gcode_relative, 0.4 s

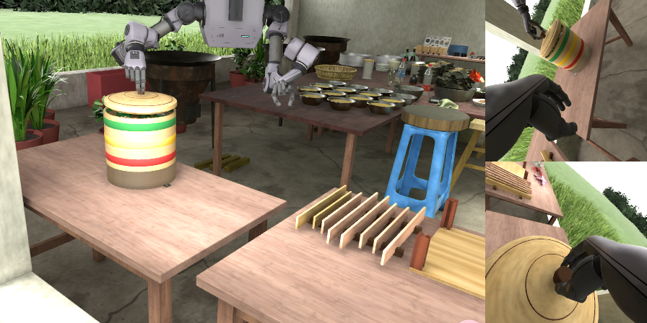R 485 -437 369, -1 0 -100, 100 0 -1, 27, tips 16 25 124, 22 67 126, 5 65 125, -12 43 55, -28 40 51. L 535 129 321, 35 -1 -94, 0 100 -1, 32, tips 15 -23 124, 23 -70 125, 5 -70 126, -11 -40 66, -27 -37 59. Base. Camera 2208 -431 711, -91 22 -35, 21 98 5

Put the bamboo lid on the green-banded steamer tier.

T1 G91 G1 X-1.4 Y-2.6 Z-2.8 A-0.4 B-0.2 C0.2 S11.7
T1 M100 (thumb) -1.2 0.0 0.9
T2 G91 G1 X0.0 Y0.0 Z0.0 A0.0 B0.0 C0.0 S32.0
